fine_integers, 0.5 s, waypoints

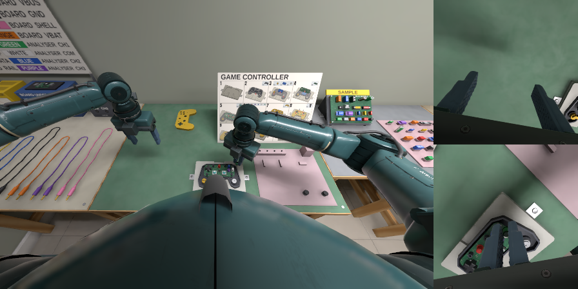R 397 -83 66, -1 -1 -100, -60 -80 1, 9. L 447 257 129, 0 0 -100, -1 -100 0, 75. Base. Head 0 52. Camera 105 0 536, 62 0 -78, -1 -100 0
39701,-8315,6626,29740,-9833,-145,891,44729,25662,12856,31404,-178,23,7520,0,0,0,-61,9002

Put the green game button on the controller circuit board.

40190,-6939,5044,29636,-10231,-17,776,44695,25641,12885,31399,-178,18,7520,4,4,1,-65,9001
